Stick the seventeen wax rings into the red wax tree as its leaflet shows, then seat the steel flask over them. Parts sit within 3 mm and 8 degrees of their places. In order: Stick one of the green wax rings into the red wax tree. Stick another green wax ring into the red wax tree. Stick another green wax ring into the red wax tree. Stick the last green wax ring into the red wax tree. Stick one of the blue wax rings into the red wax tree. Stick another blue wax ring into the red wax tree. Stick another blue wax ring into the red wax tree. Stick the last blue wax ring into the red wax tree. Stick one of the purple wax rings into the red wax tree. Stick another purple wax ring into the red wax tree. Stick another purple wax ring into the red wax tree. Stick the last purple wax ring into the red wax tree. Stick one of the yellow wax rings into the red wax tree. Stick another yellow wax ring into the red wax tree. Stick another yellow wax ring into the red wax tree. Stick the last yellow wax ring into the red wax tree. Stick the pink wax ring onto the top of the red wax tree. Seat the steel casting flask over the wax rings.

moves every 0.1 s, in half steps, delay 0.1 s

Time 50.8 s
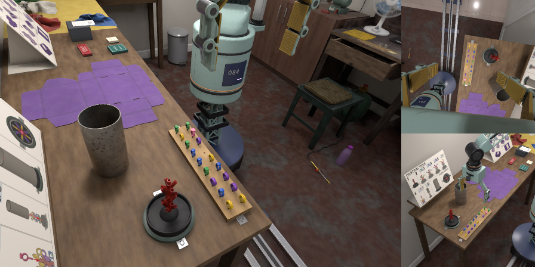C543 R532551355500600500413500450176e539407457

hold
B495500500
B483500500
B468500500
B458500500
B456500500
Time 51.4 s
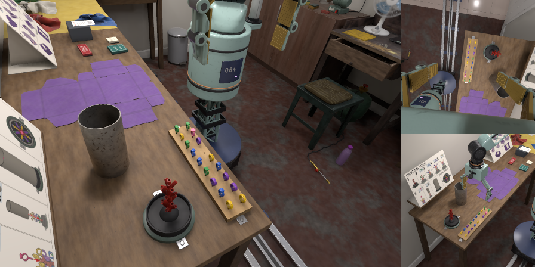C543 R526551365500600501413500450176e533407467

B463500500
B476500501
hold
hold
hold
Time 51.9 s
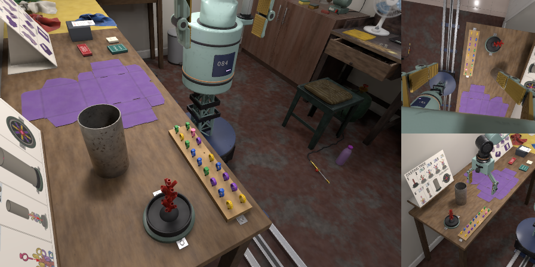C543 R521551375500600499413500450176e528406477

hold
hold
hold
R500502500
R500510500e500510500
R500524500e500524500
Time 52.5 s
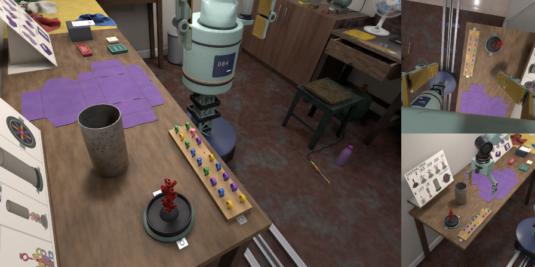C543 R521552375500600500413500450176e528407476

R500538500e500536500
R500546500e499542498
R500550500e499544498
R500546500e499542498
R500542500e500540500
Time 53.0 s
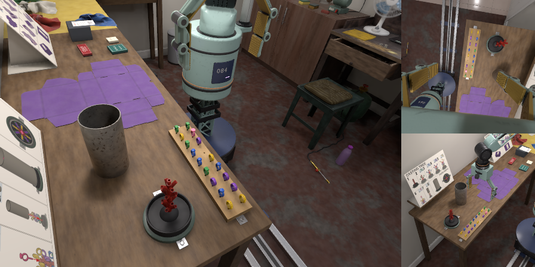C543 R521564375500600500413500450176e528418476

R500538500e501540502
R500540500e501540502
R500538500e501540502
R500540500e501540502
R500542500e500540500
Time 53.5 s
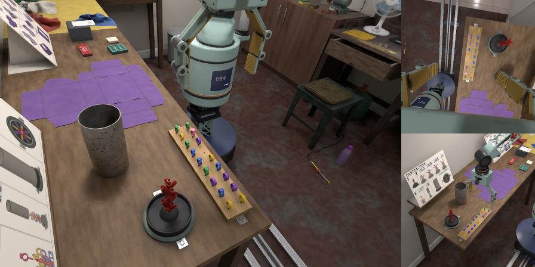C543 R521575375500600500413500450176e528430476

R500538500e501540502
R500528500e501538506
R501514502e501522506
hold
hold
